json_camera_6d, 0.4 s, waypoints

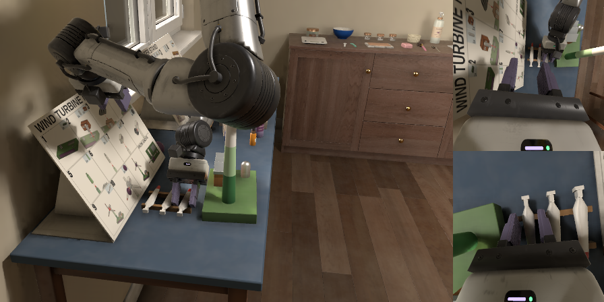R -105 123 1033, -11 94 -33, -99 -8 11, 33. L -236 -107 880, 13 43 89, 97 11 -19, 38. Base. Camera 581, 3 -90 -43
{"right": {"position": [-0.105, 0.123, 1.033], "rotation": [-0.074, -0.337, -0.939, -0.991, -0.083, 0.108], "gripper": 0.033}, "left": {"position": [-0.236, -0.107, 0.880], "rotation": [0.184, -0.897, 0.403, 0.975, 0.114, -0.192], "gripper": 0.038}, "base": [0.000, 0.000, 0.000]}

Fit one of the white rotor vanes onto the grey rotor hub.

{"right": {"position": [-0.105, 0.123, 1.033], "rotation": [-0.078, -0.344, -0.936, -0.991, -0.077, 0.111], "gripper": 0.010}, "left": {"position": [-0.236, -0.107, 0.880], "rotation": [0.184, -0.897, 0.403, 0.975, 0.114, -0.192], "gripper": 0.038}, "base": [0.000, 0.000, 0.000]}
